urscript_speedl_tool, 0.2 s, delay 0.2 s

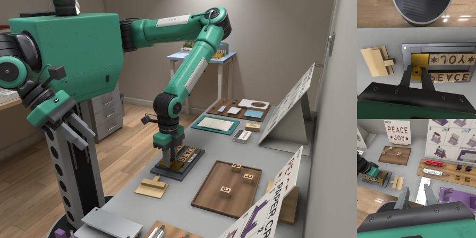R -229 298 565, 64 77 -4, -7 0 -100, 38. L -44 520 801, 0 100 0, 62 0 79, 24. Base. Camera 562, -1 41 91, 100 3 0

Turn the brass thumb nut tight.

speedl(in_tool([0.000, -0.002, -0.002, 0.00, 0.00, 0.00]), a=5) # right
rq_move(168) # right
speedl(in_tool([-0.015, -0.001, 0.000, 0.00, 0.00, -0.39]), a=5) # left
rq_move(255) # left
set_base([0.000, 0.000, 0.00])
